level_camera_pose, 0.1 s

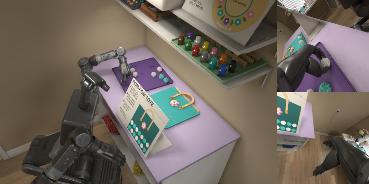R -157 1016 621, 0 100 0, 100 0 -6, 96, tips 15 -12 123, 21 106 124, 4 106 125, -13 107 122, -28 104 102. L -148 1210 1447, 0 100 0, -23 0 97, 27, tips 15 -26 124, 24 -68 125, 5 -68 125, -10 -41 58, -22 -41 52. Base. Camera 2060, -2 68 73, 100 3 0
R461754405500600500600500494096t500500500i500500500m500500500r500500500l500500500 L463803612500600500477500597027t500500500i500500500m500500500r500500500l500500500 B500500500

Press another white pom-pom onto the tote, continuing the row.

L466794608500600500479500598013t501479494i498510498m500512496r500499498
